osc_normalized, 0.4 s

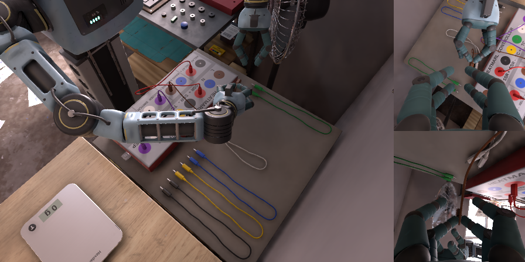R 503 102 121, -30 81 -51, -89 -42 -15, 44, tips 19 -30 131, 19 30 131, -19 8 127, -19 -8 126. L 497 172 196, 31 -38 -87, -86 -50 -9, 18, tips 19 17 132, 19 -17 131, -19 -17 131, -19 17 131. Base. Camera 745 -328 751, -34 35 -87, 77 64 -4

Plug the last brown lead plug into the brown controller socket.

[-0.288, 0.143, 0.231, -0.672, -0.184, -0.099, 0.21, 0.000, 0.000, 0.000, 0.000, 0.000, 0.000, 0.000, 0.000, 0.000, 0.000, 0.000, 0.000, 0.394, 0.160, -0.145, 0.247, 0.336, 0.287, 0.67, 0.000, 0.000, 0.000, 0.000, 0.000, 0.000, 0.000, 0.000, 0.000, 0.000, 0.000, 0.000, 0.000, 0.000, 0.000]
